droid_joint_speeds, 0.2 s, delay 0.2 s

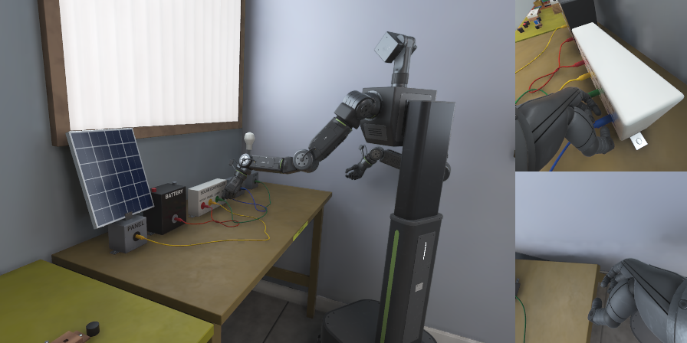R joints -21 16 -24 132 5 -65 116, 363 -50 126, 36 83 -43, 47 -56 -68, 12, tips 14 22 90, 14 57 91, 5 37 62, -8 34 55, -18 32 50. L joints 21 27 21 58 -11 -71 112, 475 606 39, 48 6 -88, 57 -77 26, 12, tips 14 -22 90, 14 -57 91, 5 -37 61, -8 -34 53, -18 -34 48. Torso joints 857. Base. Camera -858 1176 477, 86 -47 -21, -48 -88 4

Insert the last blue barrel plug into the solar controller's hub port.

[0.00, 0.00, 0.00, 0.00, 0.00, 0.00, 0.00, 0.84, 0.000, 0.000, 0.000, 0.000, 0.000, 0.000, 0.000, 0.000, 0.000, 0.000, 0.000, 0.000, 0.000, 0.000, 0.000, -0.78, -0.30, 0.22, 1.38, 0.02, -0.28, 0.04, 0.84, 0.000, 0.000, 0.000, 0.000, 0.000, 0.000, 0.000, 0.000, 0.000, 0.000, 0.004, 0.007, 0.000, 0.000, 0.000, 0.000, 0.000, 0.000, 0.00]
